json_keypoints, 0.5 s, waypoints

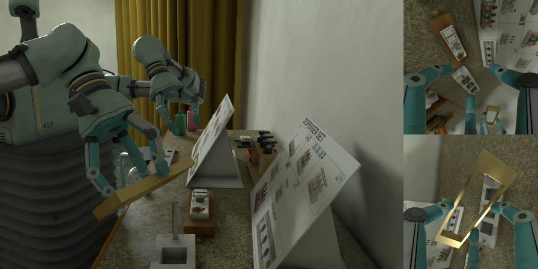R 604 -299 246, 63 -9 -77, -77 4 -64, 65, tips 0 -39 147, 32 27 149, -32 27 149. L 490 51 247, 54 -20 -81, 78 49 40, 67, tips 0 42 147, 36 -21 146, -36 -21 146. Base. Camera 851 -658 430, -38 89 -25, 92 39 1
{"right": {"points": [528.4, -288.0, 338.9, 637.0, -300.5, 273.6, 571.2, -296.9, 219.3], "thumb": [0.0, -38.8, 147.5], "index": [31.9, 26.9, 148.6], "middle": [-31.7, 26.9, 148.8]}, "left": {"points": [424.7, 75.4, 344.9, 523.7, 72.6, 264.4, 456.1, 29.8, 229.9], "thumb": [0.0, 42.0, 146.6], "index": [35.6, -21.1, 146.2], "middle": [-35.6, -21.1, 146.2]}, "base": [0.0, 0.0, 0.000]}

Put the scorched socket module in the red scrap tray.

{"right": {"points": [528.5, -287.9, 339.0, 631.4, -300.1, 268.9, 577.0, -297.1, 224.0], "thumb": [0.0, -8.9, 137.0], "index": [23.8, 9.9, 145.9], "middle": [-23.7, 9.9, 146.0]}, "left": {"points": [470.9, 50.4, 305.2, 556.2, 27.2, 213.0, 476.1, 34.5, 178.6], "thumb": [0.0, 42.0, 146.0], "index": [35.9, -21.3, 146.3], "middle": [-35.9, -21.3, 146.3]}, "base": [0.0, -0.1, -0.001]}
